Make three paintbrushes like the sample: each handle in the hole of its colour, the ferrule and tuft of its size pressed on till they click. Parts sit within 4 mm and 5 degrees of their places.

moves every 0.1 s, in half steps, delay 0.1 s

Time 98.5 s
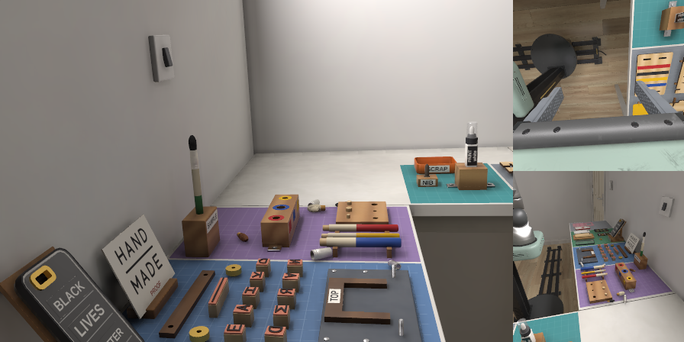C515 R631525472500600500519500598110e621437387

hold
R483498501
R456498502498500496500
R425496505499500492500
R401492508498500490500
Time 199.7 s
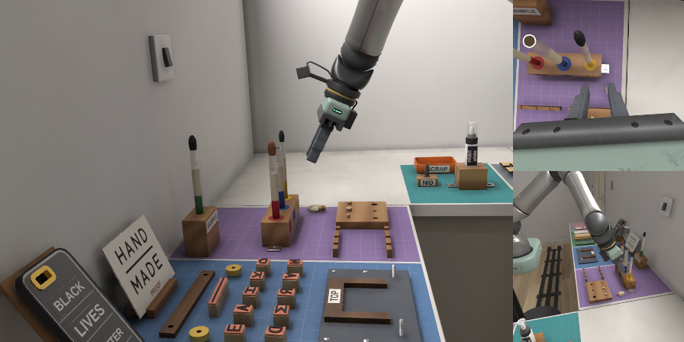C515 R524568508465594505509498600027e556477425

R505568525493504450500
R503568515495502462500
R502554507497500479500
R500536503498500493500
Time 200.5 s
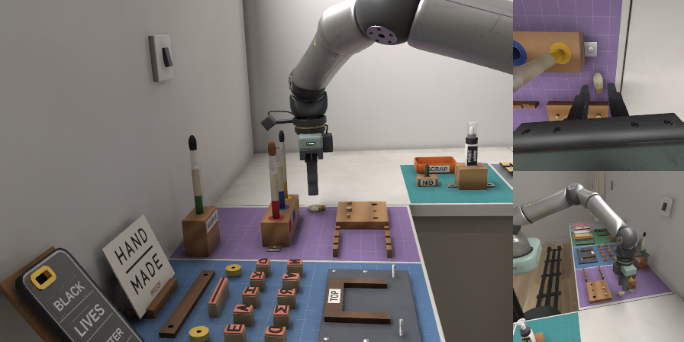C515 R525586513501600500510500600027e547497431

R500518500
R503536500
R503542500
R500538500
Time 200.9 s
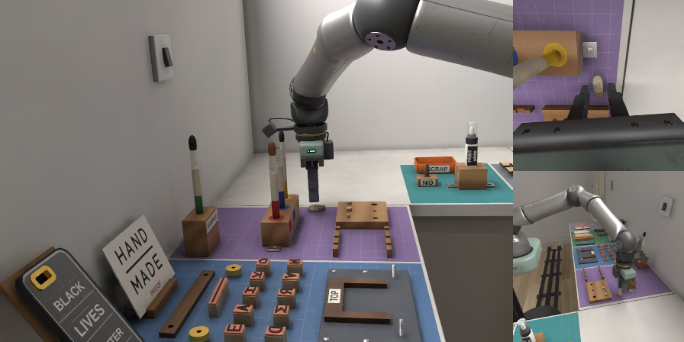C515 R525592513500600500510500599027e546500432

R500528500
R500518500
R500510500
R500506500
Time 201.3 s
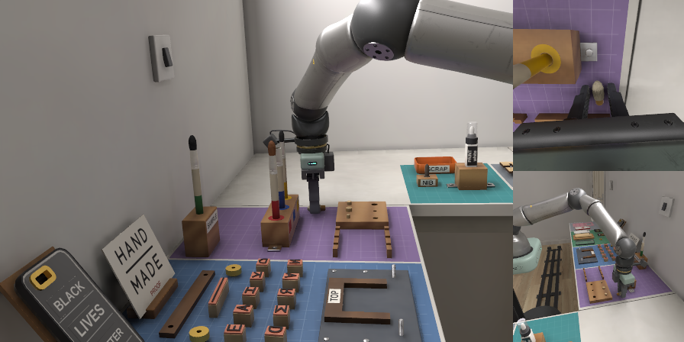C515 R525597513500600500510500600027e545503432

hold
hold
R500500500502500501473
hold
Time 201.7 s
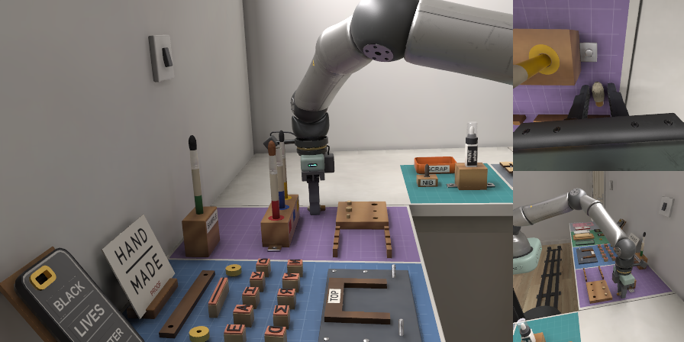C515 R525597513500600500510500600015e545503432

hold
hold
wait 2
R500488500
R500472500
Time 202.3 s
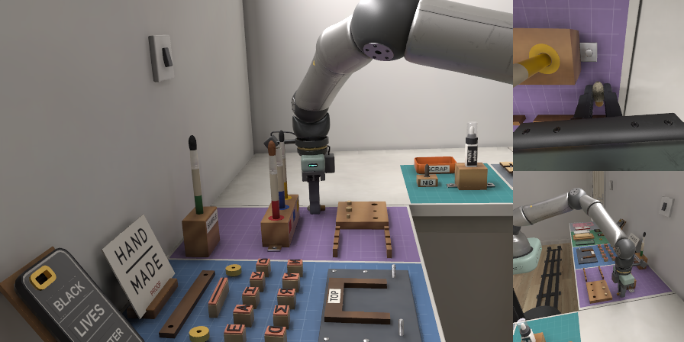C515 R525597513500600501510499600015e545502432

R500438500
R498410499499500504500
R493398489502500520500
R488404480503500537500
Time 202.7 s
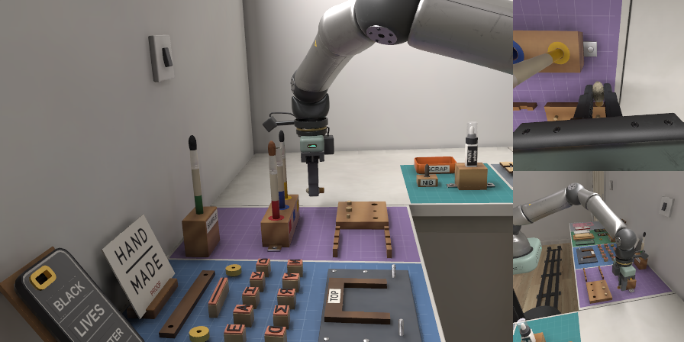C515 R525582513496600501510500600015e549490428

R483414473504500548500
R480422470503500555500
R477430468505500556500
R476434469505500556500
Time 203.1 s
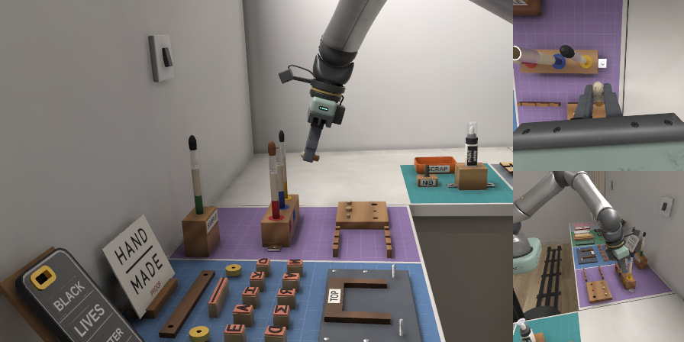C515 R521563507459591504510500599015e562468423

R473438470505500556500
R472442468505498559500
R470448467505498559500e539470507
R469452469506498558500e519488508
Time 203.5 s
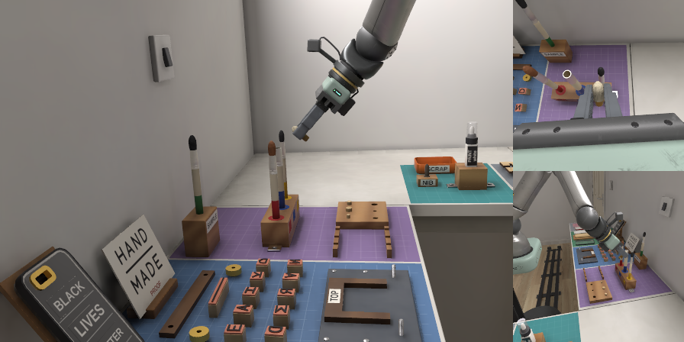C515 R515550500424565507510500600015e574457424

R466460469506500558500e502502513
R468470470505500559500e485518521
R466490472505500559500
R470506477505502556500
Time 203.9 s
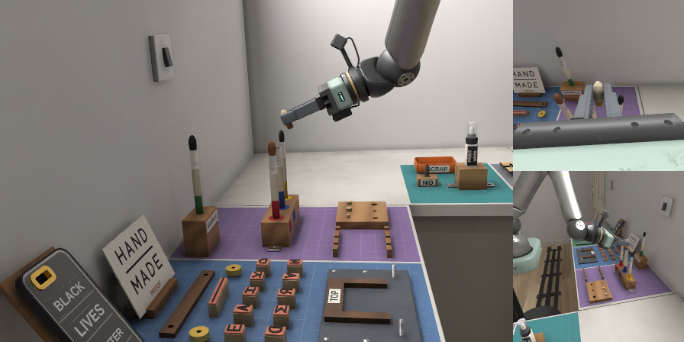C515 R508542493404526509510500600015e572461428

R479528485503502539500
R489542491502502523500
R495532496
R498516499500500503500
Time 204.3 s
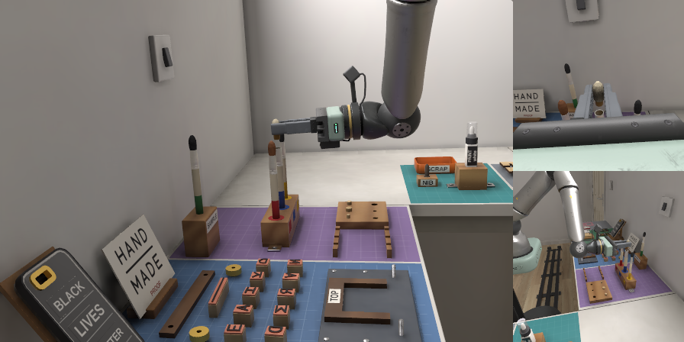C515 R504548490401500511511500599015e564472435

hold
hold
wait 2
R501502498
R503506497
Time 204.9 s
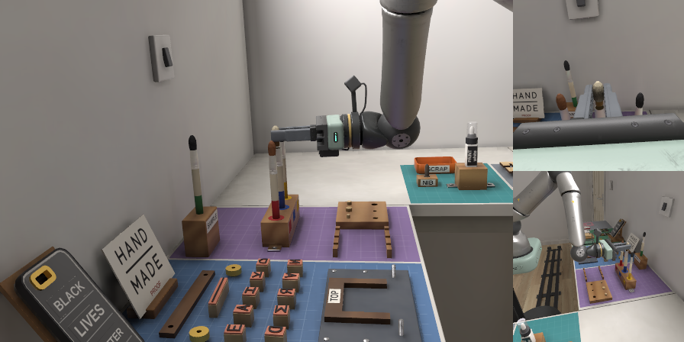C515 R504549490401500511511500599015e563472435

R503508497
R501510498
R500512500
R499510502
